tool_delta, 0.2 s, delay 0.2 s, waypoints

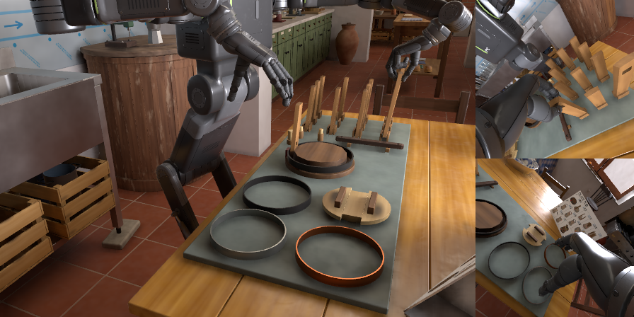R 39 222 810, 0 100 0, 98 0 -21, 96, tips 15 -12 123, 21 106 124, 4 106 125, -13 107 122, -28 104 102. L 510 287 1255, -9 99 4, 90 10 -42, 9, tips 15 -35 124, 24 -59 126, 7 -59 125, -9 -40 61, -21 -40 55. Base. Camera 1315, -1 41 91, 100 2 0

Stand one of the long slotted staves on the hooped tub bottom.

R499500500500500501500 L464479460499498484491t502486495i498509497m500506497r500500497l500499498 B500500500
